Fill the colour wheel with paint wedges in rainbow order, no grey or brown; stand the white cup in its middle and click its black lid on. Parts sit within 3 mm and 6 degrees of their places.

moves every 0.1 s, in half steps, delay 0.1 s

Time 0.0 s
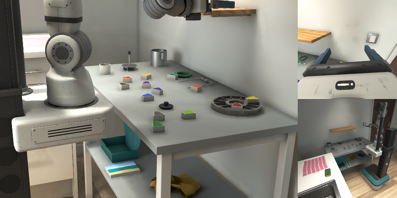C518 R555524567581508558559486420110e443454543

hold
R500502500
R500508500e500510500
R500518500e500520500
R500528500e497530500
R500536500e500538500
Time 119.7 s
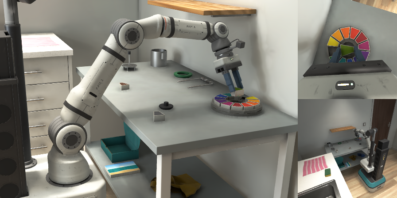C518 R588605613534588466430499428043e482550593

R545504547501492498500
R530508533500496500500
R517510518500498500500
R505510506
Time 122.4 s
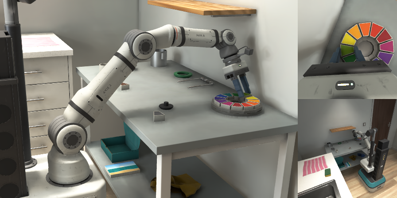C518 R597613622536588468434500425043e493560600

hold
hold
hold
R500500500500500500516
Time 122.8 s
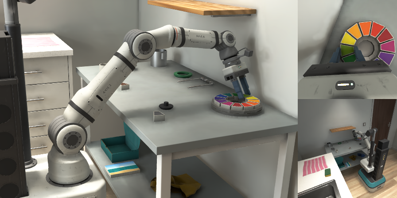C518 R597615622536588468434500425043e493560600

hold
hold
hold
hold
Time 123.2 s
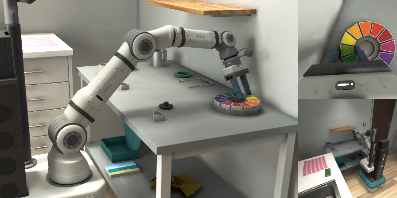C518 R597615622536588468434500425059e493560600

hold
R500492500
R500480500
R490474500
R472478501500496503500
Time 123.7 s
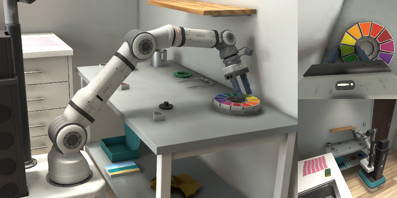C518 R597612622536588468434500425059e493559600

R444482505500490503500
R415490506501486506500
R390492506502480507513
R376494508503474510500
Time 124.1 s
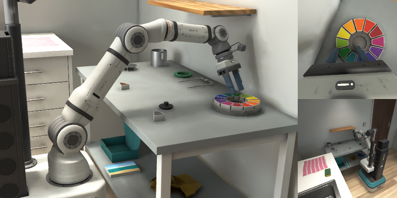C518 R587610623536589470438498421059e484552597

R370494519503470512500
R371496540503466512500
R378496561503464512500
R383494574504462511500
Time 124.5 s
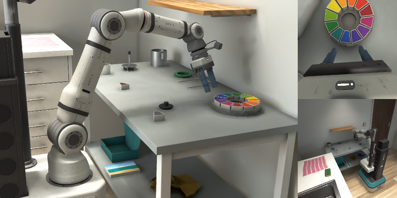C518 R558609629535592481459496409072e460539589

R390494585504458511500
R394492590506456509500
R397492592506454509500
R399492594505454506500
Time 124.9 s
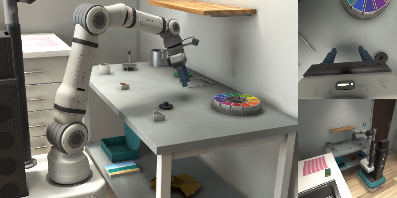C518 R538608644533594492484497401072e452536587

R400494595506454505500
R402492596508452503500
R403494597509452502500
R405494598508452499500
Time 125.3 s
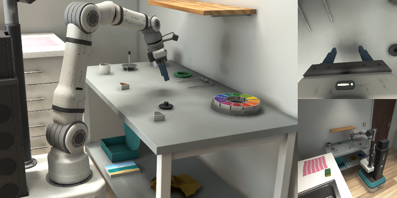C518 R516606665530595508521501402072e444535587

R404494600508452499500
R405492601508454496500
R404492603509454494500
R406492604509454494500
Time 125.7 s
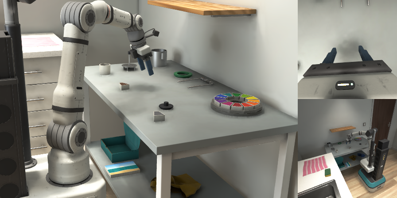C518 R499605683528594520548505412072e442535589

R406492604509456492500
R406494607509458492500
R404494606510462490500
R407494605510464490500
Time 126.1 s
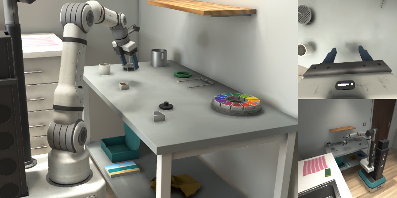C518 R477604706524591535575505434072e439538599

R408494604508466489500
R411494601507470490500
R421496591506476492500
R432498576506482492500
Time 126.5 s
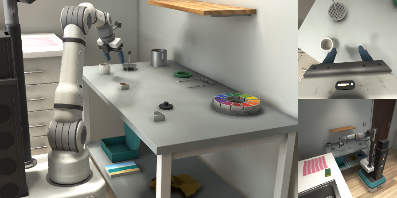C518 R461603725522587543587502451072e437541608

R447502560505486494500
R460506545504490498500
R478508529503494500500
R490508513
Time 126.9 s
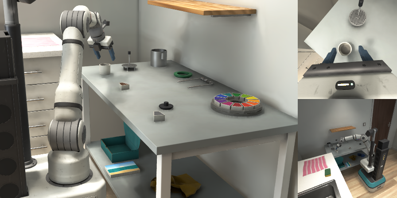C518 R450603738521585548592500460072e433546617

R498506503
R501504498
R500504500
hold
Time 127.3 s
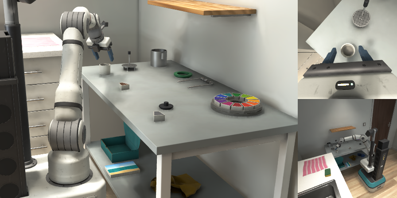C518 R448605739521585549592500461072e433546619

R500500500
hold
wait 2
R502514501
R502528501498498499500
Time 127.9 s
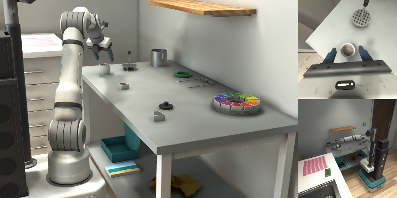C518 R448605739521585549592500461072e433546619

R502534501
R501530498
R501524498
R500516500500500500477
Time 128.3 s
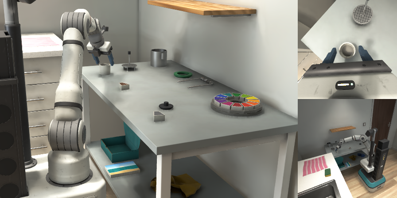C518 R449611740521585548593499462072e433547620

R498508499
R498504499
hold
hold
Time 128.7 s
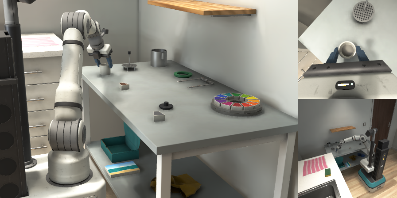C518 R449613739521585548593499462055e433547620

hold
R500500500500500500493
R500500500500500500504
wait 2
R500478500
R504456495500502500500
R514434478503504500500
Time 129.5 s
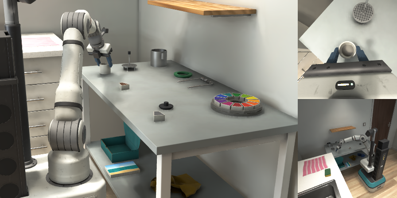C518 R449610739521585548593499462054e433547620

R530430455503506500500
R549440422500510500500
R564460400500516500500
R574480386500520500500
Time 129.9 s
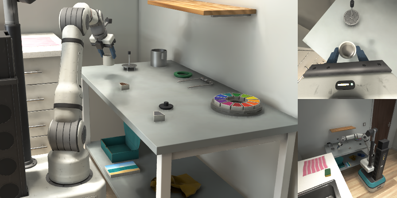C518 R456598728523585548590500457054e434542610

R577492383498522499500
R578500384497524500500
R582504386497526500500
R586504387498528499500
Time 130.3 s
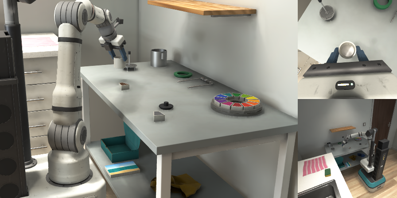C518 R473597701531585543581500441054e436534586

R588504388498528499500
R591502391500530500500
R597502393500532500500
R599502397498532499500
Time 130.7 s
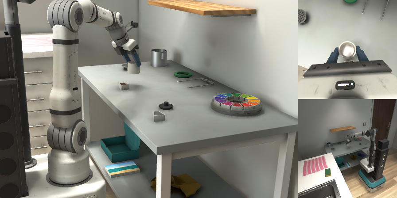C518 R489598681538585537569500428054e435533575

R602502399498532499500
R605504402498532499500
R608504404498532499500
R612502409498532499500
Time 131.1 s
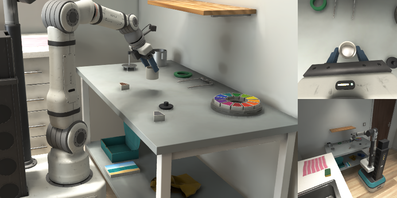C518 R512598658546585526550500413054e432533568

R614502413498534499500
R617502416498532499500
R619504417498530499500
R621502421500530497500
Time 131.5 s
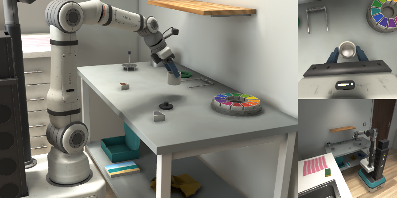C518 R532599642550585516532499405054e434533570

R623502425500528497500
R626502430500526497500
R626504433500526500500
R624504436500524500500
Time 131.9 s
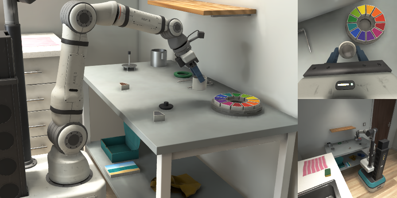C518 R556599627553585507513499401054e444534576

R620504441498520499500
R606504447498516499500
R591506456500512497500
R568506467500508497500
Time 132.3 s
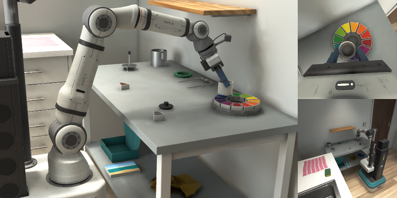C518 R580600614553585499499499400054e464539581

R548508476498506499500
R524508488
R509510494
R500510500
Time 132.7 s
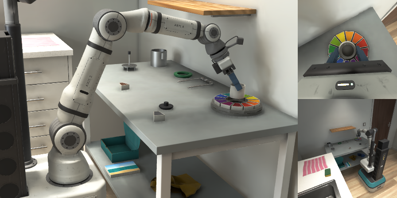C518 R587602611553585497496499400054e469541582

R499508502
R500506503
hold
R500502500
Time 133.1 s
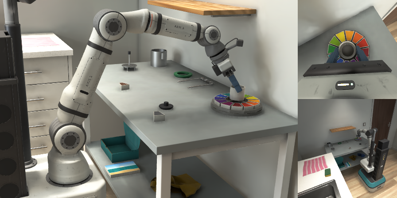C518 R587604611553585497497499400054e469541582

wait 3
R498500499
R498504499502500501500
R498506499
R500510497
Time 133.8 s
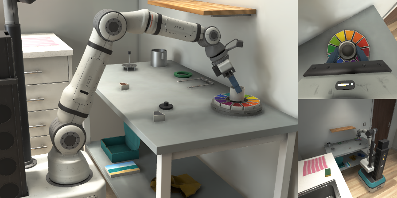C518 R587604611553585498496499400054e469541582

R500510500
R500510500
R500510500
R500510500
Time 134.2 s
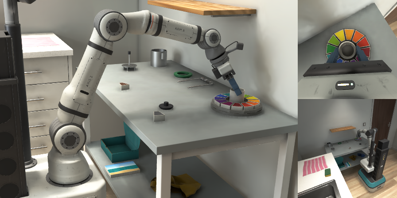C518 R587607611553585498497499400054e469541582

R500510500
R500510500
R498510499
R500512500
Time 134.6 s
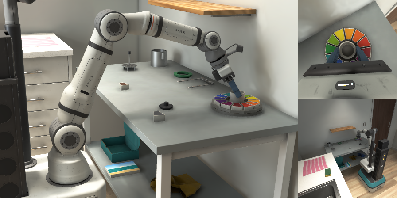C518 R587609611553585498497499400054e470541582

R500508500
R500504500
hold
hold
R500500500
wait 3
R500500500500500500513
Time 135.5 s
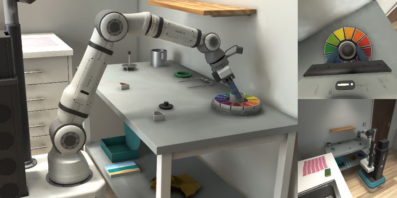C518 R587610611553585498497499400054e470541582

hold
hold
hold
R500496500
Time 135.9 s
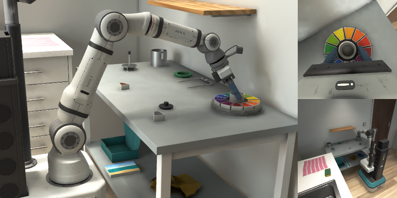C518 R587610611553585498497499400067e470541582

R500486500
R493476500
R480470500500502503500
R457474500501502508500
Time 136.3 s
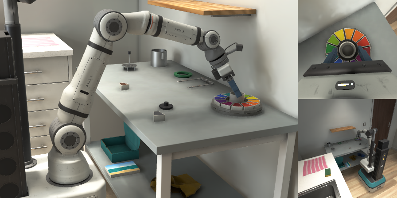C518 R586607611553585498496499400067e469541582

R427482497502504514500
R398492495504506521468
R374496494505508529500
R362498496505510536500
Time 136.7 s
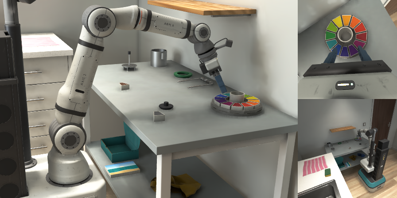C518 R566604610540592498492501400057e457536578

R355498495504512544500
R355502495504512544500
R362506496503510540500
R375510495503508532500
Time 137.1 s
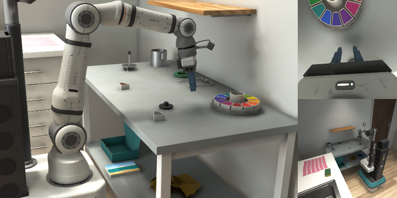C518 R537604609514599499484501401035e445534574

R395520496501508526500
R418528495499506517500
R448534498500502510500
R473532499501500506500
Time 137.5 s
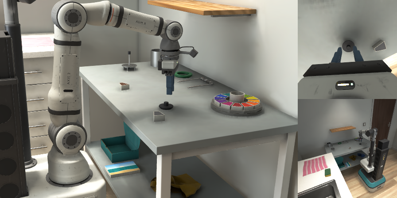C518 R520609609501600499480499402035e437533571

R490522500
R497512500
R500506500
hold
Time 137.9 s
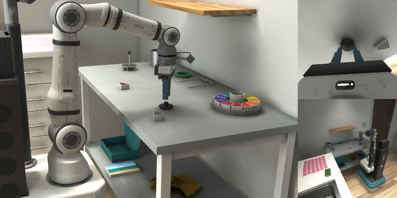C518 R519613609500600499480499402035e437533571

hold
R500500500
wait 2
R500518500500502500500
R501534498
R501536498
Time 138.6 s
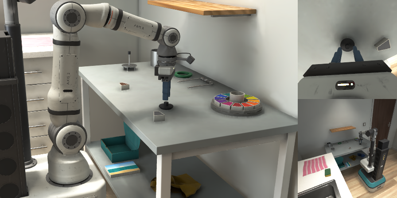C518 R519614609500600499479499402035e437533571

R500524500500500500473
R498514499
hold
hold
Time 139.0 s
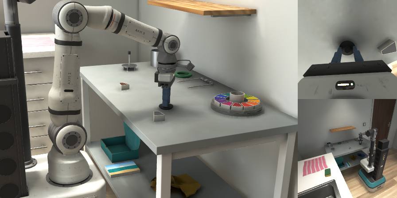C518 R519620609500600499479499402029e439533571

hold
hold
hold
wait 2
R506484502
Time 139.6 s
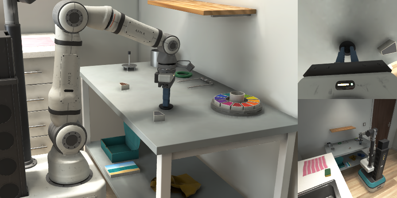C518 R519620608500600499479499402016e439533571

R519468502
R549460502500498500500
R583464503
R612466505500496500500
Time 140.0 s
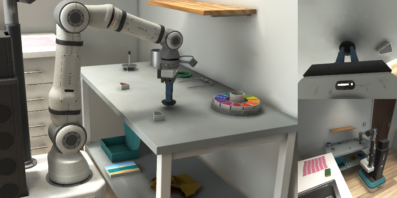C518 R523615609500600499479499402016e441533572

R629464505500494500500
R636464506498494499500
R636464506498494499500
R634464506501494498500
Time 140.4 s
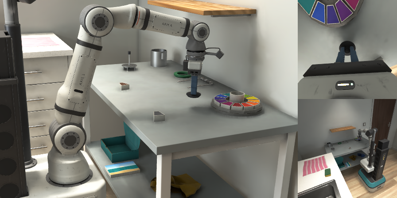C518 R552606610499600499483499401016e468540581

R631466507501494498500
R616472506501494498500
R599478505
R573486503500498497500
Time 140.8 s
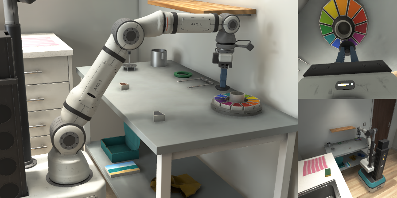C518 R574600611499600499487499401016e486550585

R553496503
R527502501
R512508501
R500508500
